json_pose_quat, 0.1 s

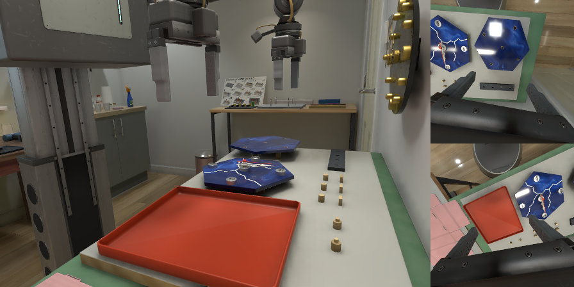R 455 -48 223, 0 0 -100, 0 100 0, 110. L 468 346 218, 0 0 -100, 0 100 0, 110. Base. Camera 737 -382 234, -57 79 -22, 82 57 -5
{"right": {"position": [0.455, -0.048, 0.223], "rotation": [0.001, 0.000, -1.000, 0.001], "gripper": 0.110}, "left": {"position": [0.468, 0.346, 0.218], "rotation": [0.001, 0.000, -1.000, 0.001], "gripper": 0.110}, "base": [0.000, 0.000, 0.000]}

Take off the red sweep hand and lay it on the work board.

{"right": {"position": [0.454, -0.049, 0.223], "rotation": [0.000, 0.000, -1.000, 0.000]}, "left": {"position": [0.467, 0.345, 0.219], "rotation": [0.000, 0.000, -1.000, 0.000]}}
